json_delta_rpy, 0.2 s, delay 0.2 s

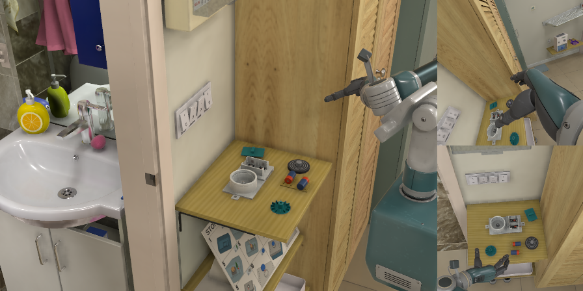R 337 -214 423, 85 -15 -50, -18 -98 -1, 96, tips 15 -12 123, 21 106 124, 4 106 125, -13 107 122, -28 104 102. Base. Camera -215 1143 1155, 49 -69 -53, -82 -57 -1

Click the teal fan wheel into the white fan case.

{"arm": {"position": {"x": 0.7, "y": -3.4, "z": -0.8}, "rotation": {"roll": 0.2, "pitch": 0.0, "yaw": 0.0}}, "base": {"forward": 0.3, "left": -1.9, "turn_left": 0.0}}
